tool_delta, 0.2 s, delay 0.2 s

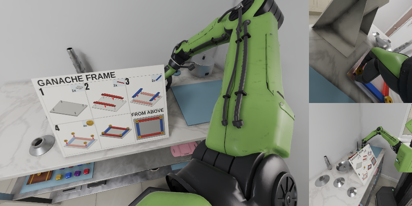R 46 451 499, 0 100 0, -94 0 -34, 16, tips 15 26 125, 15 68 125, 7 44 71, -10 42 63. Base. Head -38 48. Camera 492, 0 74 67, 100 0 0

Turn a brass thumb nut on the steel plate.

R500500500500500500494t482505500i517495500m500500499r500500501 B500500500
